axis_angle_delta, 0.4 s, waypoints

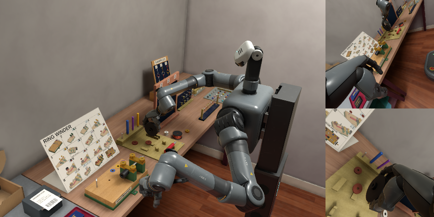R 563 -21 109, 0 -15 -99, 99 -14 2, 67, tips 17 5 124, 28 98 124, 6 78 123, -14 42 56. L 212 561 208, 1 -2 -100, -83 56 -2, 24, tips 17 -18 123, 26 -74 125, 6 -44 74, -13 -40 67. Base. Camera -243 1338 1069, 42 -78 -47, -87 -50 4

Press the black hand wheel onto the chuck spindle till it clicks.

right position: -4.2 9.3 -0.2; rotation: -0.12 0.81 -0.58 0.9; gripper: 4.8; thumb: 0.4 3.5 -0.5; index: -0.3 -3.2 0.0; middle: 0.0 -0.7 -0.2; ring: 0.0 0.0 0.0
left position: 0.0 0.1 -0.1; rotation: -0.99 -0.06 0.09 0.1; gripper: 2.4; thumb: 0.0 0.0 0.0; index: 0.0 0.0 0.0; middle: 0.0 0.0 0.0; ring: 0.0 0.0 0.0
